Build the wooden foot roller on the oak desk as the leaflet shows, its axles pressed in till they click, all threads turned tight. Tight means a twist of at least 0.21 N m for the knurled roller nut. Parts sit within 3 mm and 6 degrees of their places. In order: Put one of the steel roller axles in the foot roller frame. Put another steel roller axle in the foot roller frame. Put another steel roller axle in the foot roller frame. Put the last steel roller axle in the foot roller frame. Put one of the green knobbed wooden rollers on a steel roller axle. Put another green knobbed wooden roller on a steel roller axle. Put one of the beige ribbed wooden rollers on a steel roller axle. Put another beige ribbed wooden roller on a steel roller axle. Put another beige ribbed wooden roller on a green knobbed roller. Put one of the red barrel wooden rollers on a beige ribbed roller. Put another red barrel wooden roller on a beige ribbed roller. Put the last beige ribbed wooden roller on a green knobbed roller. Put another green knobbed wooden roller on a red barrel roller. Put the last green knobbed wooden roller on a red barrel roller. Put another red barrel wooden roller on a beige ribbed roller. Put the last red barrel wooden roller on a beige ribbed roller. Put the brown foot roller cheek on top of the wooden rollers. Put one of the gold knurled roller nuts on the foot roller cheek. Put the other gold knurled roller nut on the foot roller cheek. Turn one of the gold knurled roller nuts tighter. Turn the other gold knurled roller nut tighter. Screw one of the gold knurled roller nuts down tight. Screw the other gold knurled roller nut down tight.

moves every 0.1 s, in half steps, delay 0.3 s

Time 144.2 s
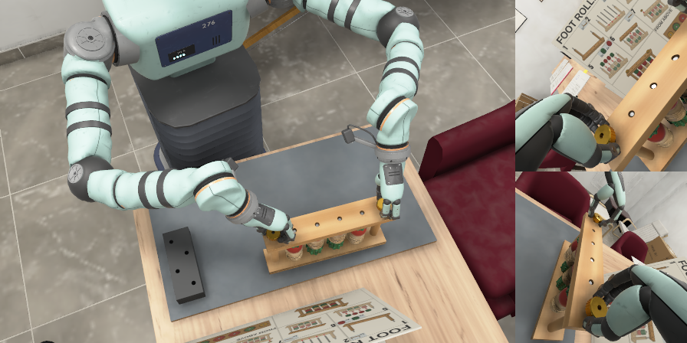C560 R496729350500600500594500465022t512522604i518557605m504557605e406708374 L552730365501600501498499600022t514477604i518442605m503443605e566700459

R498496502498584500500t499499500i500501500m500501500 L496496502500584502500t500500499
R498496500498540500500t500498500m500502500 L494496503500540500500t499501500i500499500m500498500
Rt501498500i500502500m500502500 L494494503500510500500t499502500i500498500m500497500
Rt501498500i500503500m500503500 L494496505500502500500t499502500i500497500m500497500
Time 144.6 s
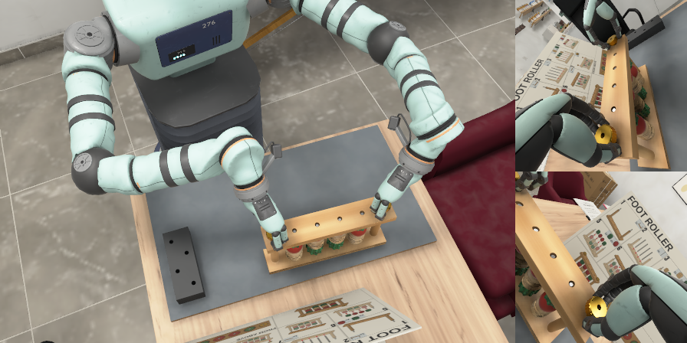C560 R496729350500600501537501407024t512522604i518558605m504557605e413701374 L552729365501600501572499569023t515478605i518441606m503443605e558702448

R498496504i500502500 Lt499502500
Rt500498500 Lt500502499
R498498502500474500500m500501500 L498496502500474500500t500502500
R498498502502430500500 L498496502500430500500t499502500m500499500
